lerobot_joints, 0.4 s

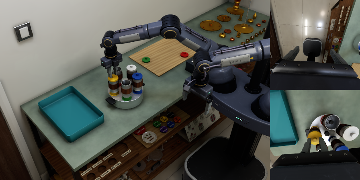R joints 14 46 -49 57 20 73 41, 489 -569 1010, 0 0 -100, -100 3 0, 28. L joints -41 37 -4 79 -14 77 41, 445 -33 1129, 0 0 -100, 0 -100 0, 110. Torso joints 575. Base. Camera 1230 483 2011, -49 -57 -66, -75 66 -2
{"right_j1.pos": 13.7, "right_j2.pos": 46.4, "right_j3.pos": -48.8, "right_j4.pos": 56.6, "right_j5.pos": 20.5, "right_j6.pos": 73.2, "right_j7.pos": 41.3, "right_grip.pos": 25, "left_j1.pos": -40.6, "left_j2.pos": 37.0, "left_j3.pos": -4.5, "left_j4.pos": 79.0, "left_j5.pos": -13.7, "left_j6.pos": 76.7, "left_j7.pos": 41.4, "left_grip.pos": 100, "t1.pos": 575.2, "forward.pos": 0.0, "left.pos": 0.0, "turn_left.pos": 0.0}

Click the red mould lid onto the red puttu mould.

{"right_j1.pos": 10.4, "right_j2.pos": 36.0, "right_j3.pos": -51.6, "right_j4.pos": 68.7, "right_j5.pos": 16.1, "right_j6.pos": 70.5, "right_j7.pos": 36.9, "right_grip.pos": 25, "left_j1.pos": -40.7, "left_j2.pos": 37.0, "left_j3.pos": -4.5, "left_j4.pos": 79.0, "left_j5.pos": -13.7, "left_j6.pos": 76.7, "left_j7.pos": 41.4, "left_grip.pos": 100, "t1.pos": 575.3, "forward.pos": -0.1, "left.pos": -0.2, "turn_left.pos": 0.0}
